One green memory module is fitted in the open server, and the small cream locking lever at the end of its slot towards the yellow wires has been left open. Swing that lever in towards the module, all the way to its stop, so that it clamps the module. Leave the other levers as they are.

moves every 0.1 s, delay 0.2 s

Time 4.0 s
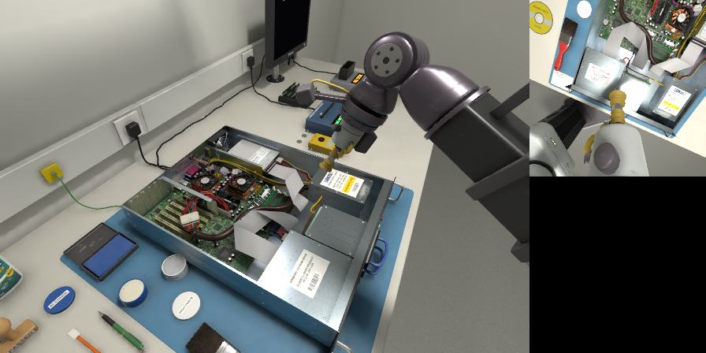C542 R527578344464593497490499599040e558542327

hold
R498503504500500501500
R495508511500501502500
R491515521500502504500
R486522531500503507500
R483530540500504509500
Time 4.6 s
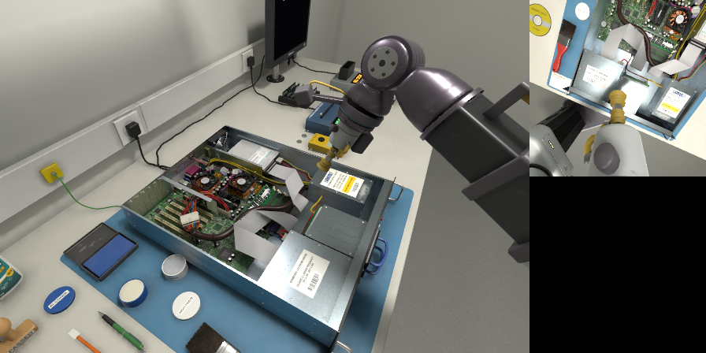C542 R526580346463593497490499600040e558543328

R481535544501504509500
R480539545501504509500
R481541544501503509500
R482544543500503508500
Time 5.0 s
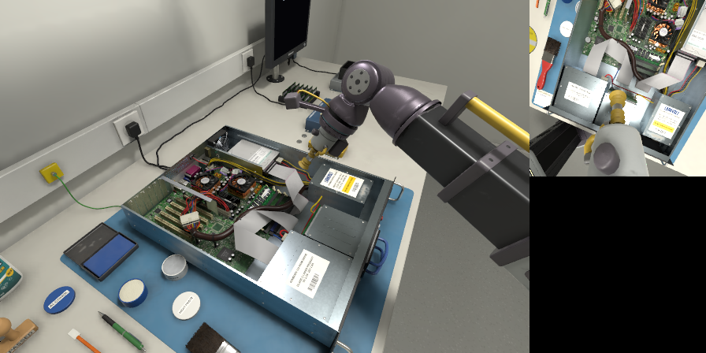C542 R519592362452588500495498600040e556554340

R483546541500503508500
R485546537500503507500
R487543531500503506500
R490539524500502504500
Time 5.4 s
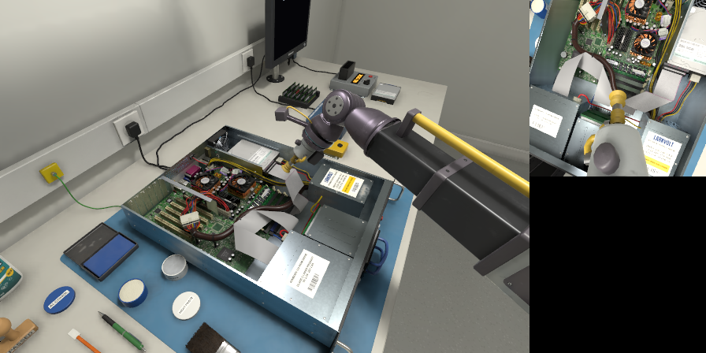C542 R512609378443582502500498600040e553570355

R493533518
R496526513500501502500
R497518508
R498511505
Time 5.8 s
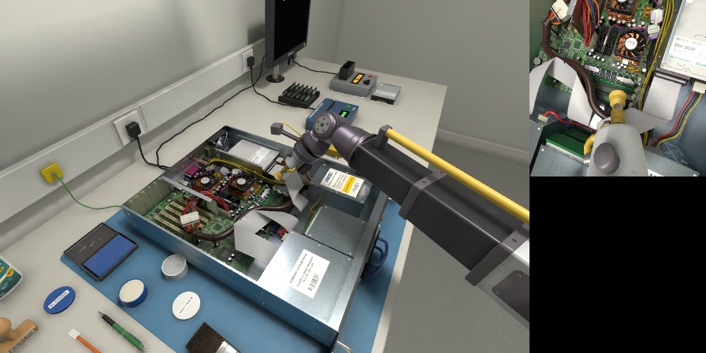C542 R508624387439579503502498600040e551585364

hold
hold
R501500500
hold
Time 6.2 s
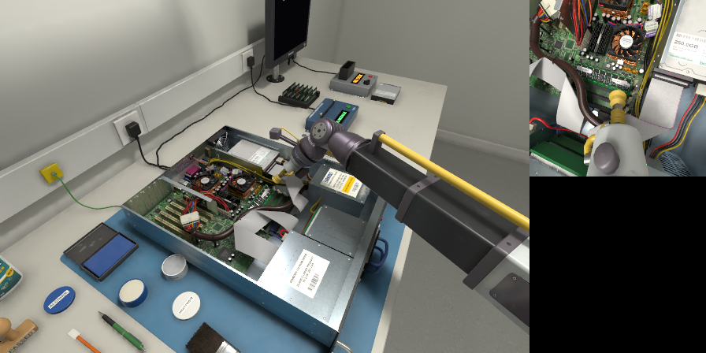C542 R508628389438578503503498600040e550590366

hold
R500500500499500499500
R498505503494500498500
R497511506489499496500
R496516508485499495500
R496516507485498494500
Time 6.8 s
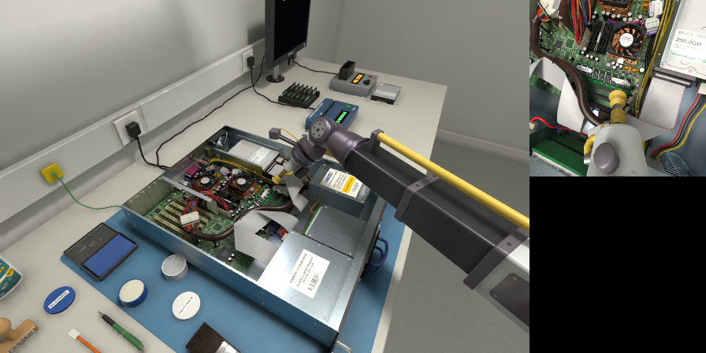C542 R507629390439580499502503600040e550590367

R495516507485498494500
R496515507486498494500
R498513507490499496500
R501511505
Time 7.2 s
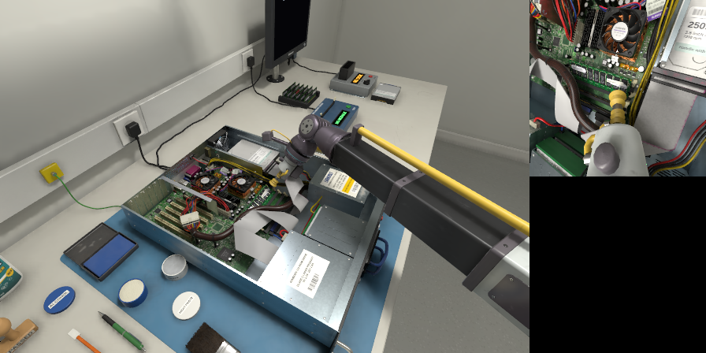C542 R506636393446582481501523597040e545594379

R502509504499500500500
R502506503
R502504503
R502503502
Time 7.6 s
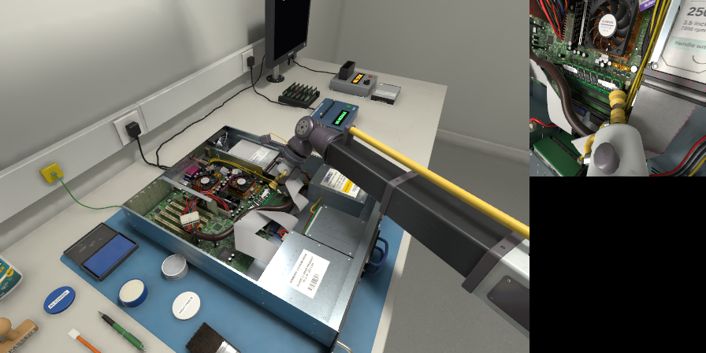C542 R506640395448582476501529596040e543598385

R501504501
R500504500
R499506499
R499507498
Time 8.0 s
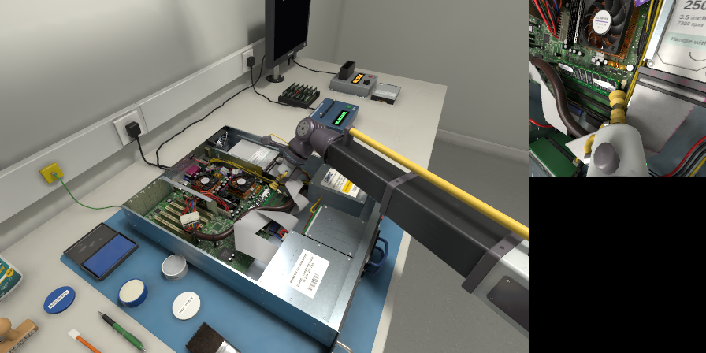C542 R506641395448582476501529596040e544600385

R498508497
R498507496
R497507496
R496506495
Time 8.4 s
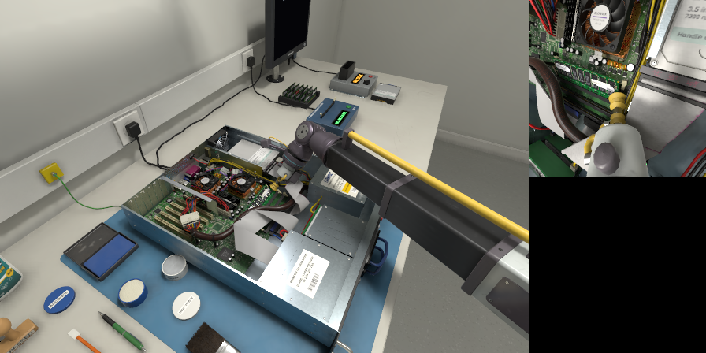C542 R506643395448582476501529596040e543601385

R496506495
R495505494
R494505493
R493506491
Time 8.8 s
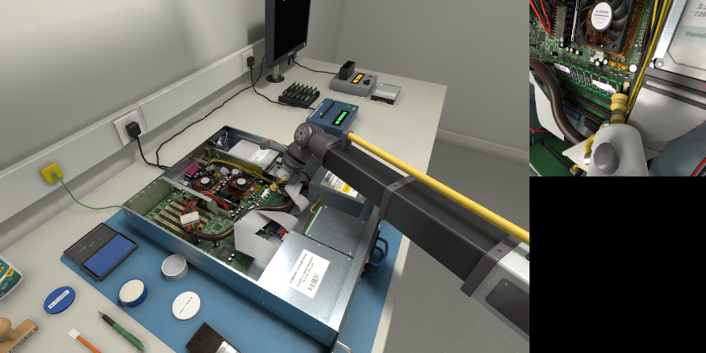C542 R505644394448582476501528596040e543602384

R492506490
R492506491
R493506492
R494506494
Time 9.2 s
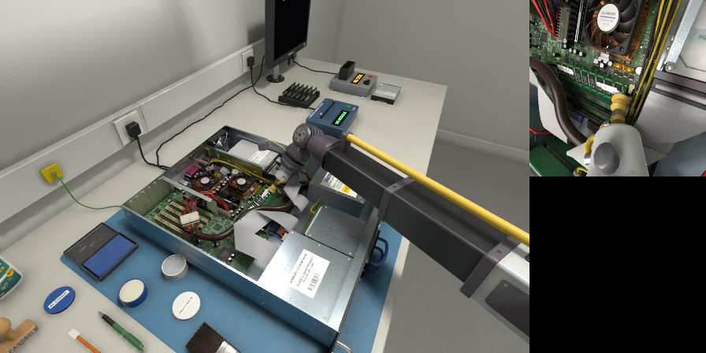C542 R504643392448582476501528596040e542602382

hold
hold
hold
R499502499
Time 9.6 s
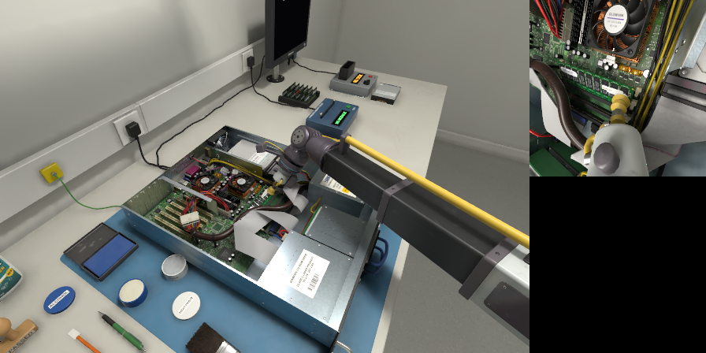C542 R503644390448582477501528596040e541602380

R500497500
R501491500
R502485500
R504478500501500501500
R507471500504501502500
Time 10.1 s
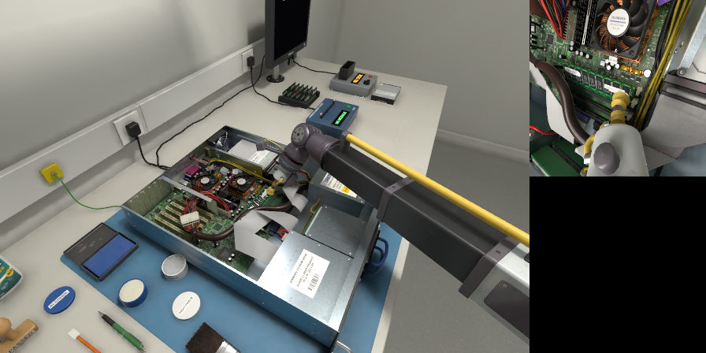C542 R503641390448582476501529596040e541600381

R510465497508501504500
R512462495512501506500
R515461493514501506500
R517462493514502506500
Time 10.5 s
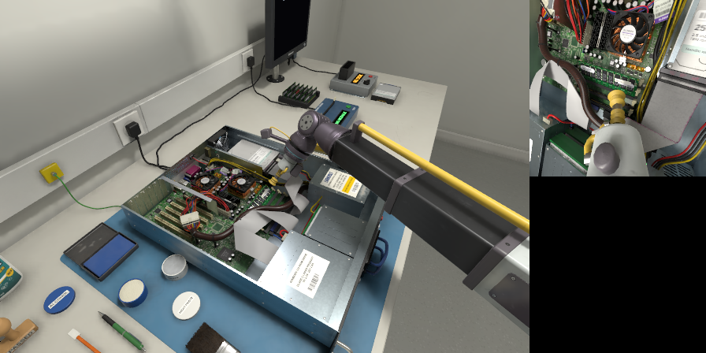C542 R506630390445582482501522598040e544591378

R517467492512502506500
R516475494509501505500
R511485497
R505494499502500501500
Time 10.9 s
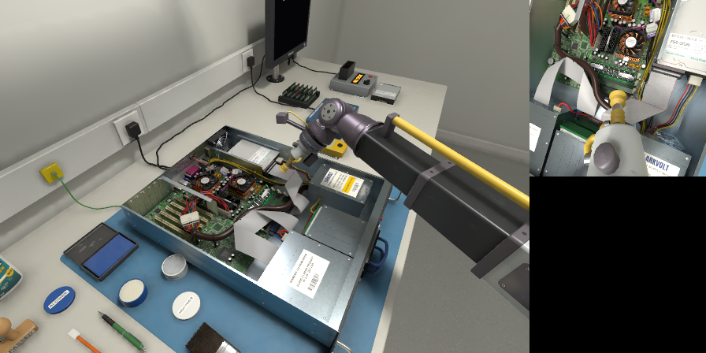C542 R513616387439579498502505600040e553580367

hold
hold
hold
hold
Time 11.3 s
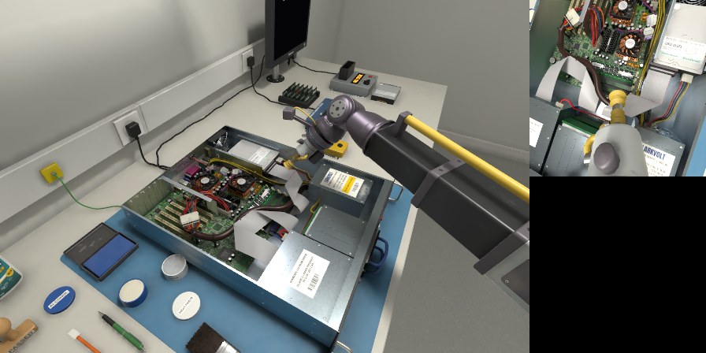C542 R515613386437578500502501600040e557577364

hold
hold
hold
hold
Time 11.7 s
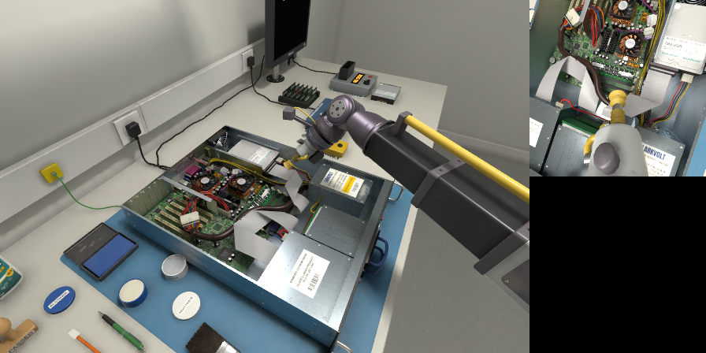C542 R515613386437578500502502600040e557577364

hold
hold
hold
hold
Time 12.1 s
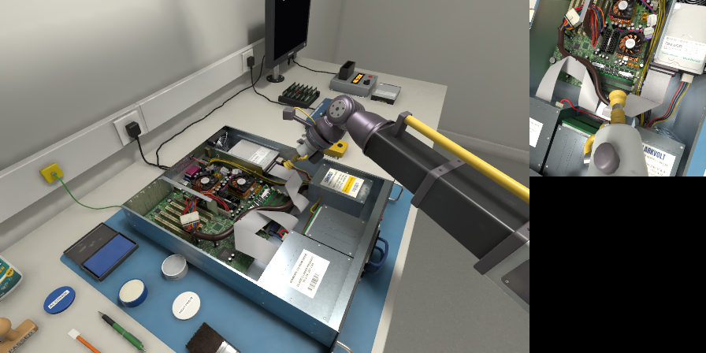C542 R515613386437578500502502600040e557577364

done
